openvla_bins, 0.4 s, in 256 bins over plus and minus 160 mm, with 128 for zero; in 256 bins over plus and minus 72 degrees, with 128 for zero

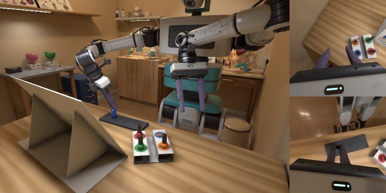R -154 43 834, 33 76 57, 63 27 -73, 15. L 174 42 620, 7 99 -15, -100 6 -8, 66. Camera 413, 0 -94 -35

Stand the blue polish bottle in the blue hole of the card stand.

129 118 123 128 128 128 0 128 128 128 128 128 128 131
